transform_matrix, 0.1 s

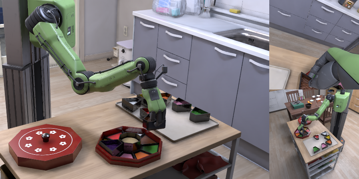R 647 -330 101, -3 24 -97, 60 -77 -20, 0, tips 14 39 125, 23 53 125, 6 53 126, -10 43 56. Base. Camera 907 -1618 788, -25 89 -39, 96 29 5
matrix: 0.800 0.599 -0.027 0.647 0.587 -0.774 0.235 -0.330 0.120 -0.204 -0.972 0.101; gripper: 0.000; thumb: 0.014 0.039 0.125; index: 0.023 0.053 0.125; middle: 0.006 0.053 0.126; ring: -0.010 0.043 0.056
base: 0.000 0.000 0.000

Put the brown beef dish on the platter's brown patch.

matrix: 0.833 0.553 -0.025 0.633 0.544 -0.809 0.223 -0.348 0.103 -0.199 -0.974 0.103; thumb: 0.015 0.050 0.121; index: 0.022 0.048 0.123; middle: 0.006 0.048 0.124
